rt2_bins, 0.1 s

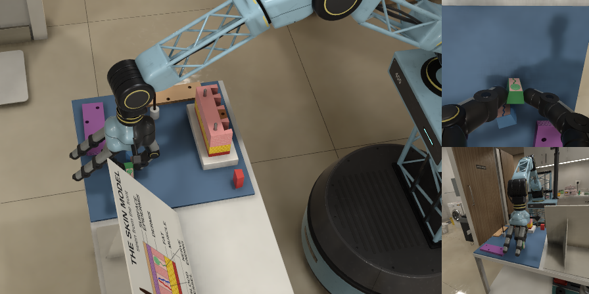R 923 84 878, 4 0 -100, 100 -4 4, 18, tips 0 -22 176, 30 122 159, 0 20 179, -30 125 157. Camera 1026 1064 2237, -19 -58 -79, -97 22 7

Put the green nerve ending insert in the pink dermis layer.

0 128 128 128 128 128 128 254 128 130 127 128 125 131 128 124 127 128 126 130
